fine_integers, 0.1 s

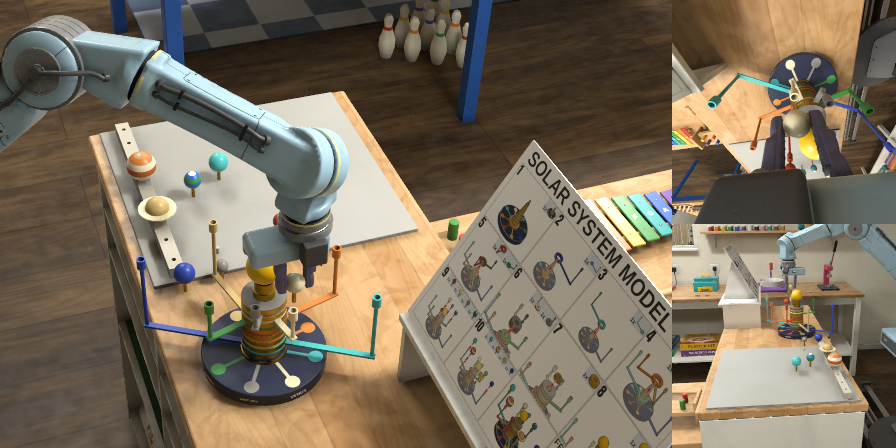R 612 -232 216, 1 0 -100, -100 0 -1, 26. Base. Camera 239 -1226 1236, 29 70 -66, 94 -35 4
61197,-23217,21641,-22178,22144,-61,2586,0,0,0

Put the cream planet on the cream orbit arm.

61163,-23227,21041,-22178,22151,-111,0,1,4,0
